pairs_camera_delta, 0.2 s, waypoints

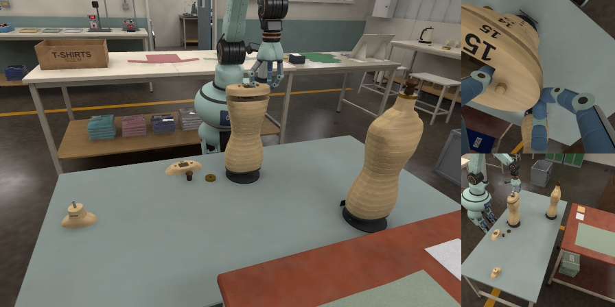R 135 -241 991, 1 88 48, 93 -18 32, 39, tips 0 -63 146, 7 6 144, -8 7 144. Base. Camera 635, 3 -87 -49

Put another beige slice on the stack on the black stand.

position x=+0 y=+2 z=+3 rotation rx=-0.7 ry=-0.3 rz=-0.6 grip=-15 thumb thumb_x=+0 thumb_y=+30 thumb_z=-2 index index_x=-6 index_y=-19 index_z=-9 middle middle_x=+5 middle_y=-19 middle_z=-8 | base forward=+0 left=+0 turn_left=+0.0
